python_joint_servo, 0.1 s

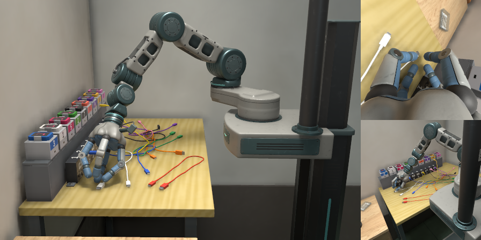R joints 50 -77 52 96 -32 0 30, 552 266 35, 16 67 -72, 97 2 23, 28, tips 0 -24 157, 23 0 157, 0 23 157, -24 0 158. Torso joints 595. Base. Camera 267 1257 479, 5 -96 -27, -100 -5 0
arm.servo_j([0.879, -1.346, 0.912, 1.670, -0.559, 0.006, 0.524])
arm.gripper.move(0.028)
arm.move_thumb(0.000, -0.024, 0.157)
arm.move_index(0.023, 0.000, 0.157)
arm.move_middle(0.000, 0.023, 0.157)
arm.move_ring(-0.024, 0.000, 0.158)
torso.move(0.595)
base.move(0.000, 0.000, 0.000)

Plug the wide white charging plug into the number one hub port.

arm.servo_j([0.874, -1.343, 0.932, 1.666, -0.558, -0.010, 0.516])
arm.move_middle(0.000, 0.024, 0.157)
